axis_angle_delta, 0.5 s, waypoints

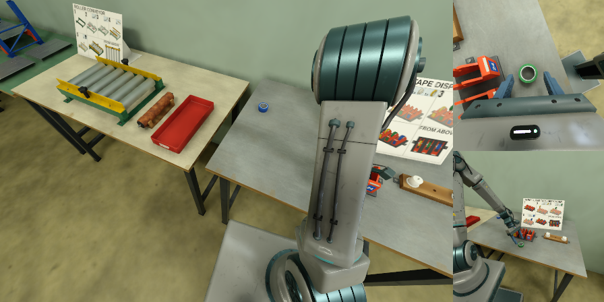R 367 -158 52, -19 -47 -86, -92 39 -1, 64. Base. Camera -7 173 665, 56 18 -81, 31 -95 0

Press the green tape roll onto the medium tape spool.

position: 0.2 -0.2 -2.1; rotation: 0.92 -0.26 0.29 0.2
base: 0.0 0.0 0.0
